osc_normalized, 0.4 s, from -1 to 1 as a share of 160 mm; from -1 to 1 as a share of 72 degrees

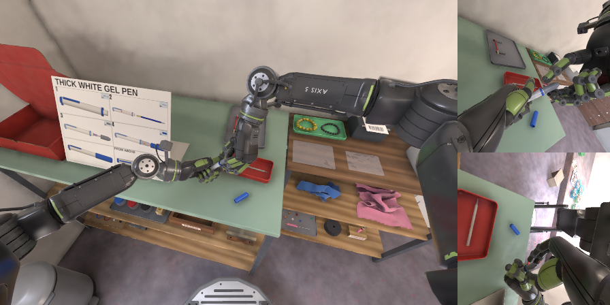R 434 7 157, 11 68 -72, -81 -36 -46, 18, tips 15 30 124, 24 63 126, 7 63 125, -10 40 66, -21 39 59. L 408 14 82, -46 -81 -35, -88 41 21, 0, tips 54 -100 78, 23 -46 56, 5 -44 52, -13 -42 47, -29 -42 44. Base. Head 0 49. Camera 101 0 570, 66 0 -76, 0 -100 0

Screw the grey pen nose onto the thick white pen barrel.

[0.002, 0.005, 0.000, 0.000, -0.001, 0.003, 1.00, 0.001, 0.045, -0.001, 0.001, -0.037, 0.001, 0.000, -0.043, -0.001, 0.000, 0.000, 0.000, 0.000, 0.000, 0.000, 0.000, 0.000, 0.000, 0.000, 0.000, 0.000, 1.00, 0.000, 0.000, 0.000, 0.000, 0.000, 0.000, 0.000, 0.000, 0.000, 0.000, 0.000, 0.000, 0.000, 0.000, 0.000, 0.000, 0.000, 0.000, 0.000, 0.000]
